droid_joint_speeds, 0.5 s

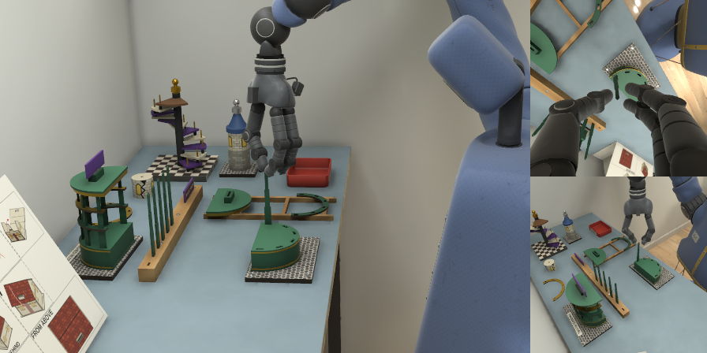R joints 151 24 -112 121 -52 50 35, 513 31 979, -3 14 -99, -95 30 8, 18, tips 0 -21 176, 15 19 178, -15 20 178. Torso joints 332. Base. Camera -379 1403 1543, 52 -79 -34, -84 -54 -4

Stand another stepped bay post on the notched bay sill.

[-0.03, -0.12, 0.06, -0.20, -0.09, 0.01, 0.50, 0.88, 0.000, 0.000, 0.000, 0.000, 0.000, 0.000, 0.000, 0.000, 0.000, 0.003, 0.000, 0.000, 0.000]
